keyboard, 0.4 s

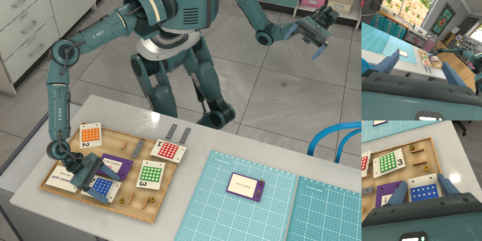R -227 1100 705, 70 67 -23, -31 0 -95, 79. L 431 848 1136, -61 7 -79, -76 -32 56, 110. Base. Camera 1136, 0 74 67, 100 0 0

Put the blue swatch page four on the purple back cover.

R> d46 r34 w2 e1 x7
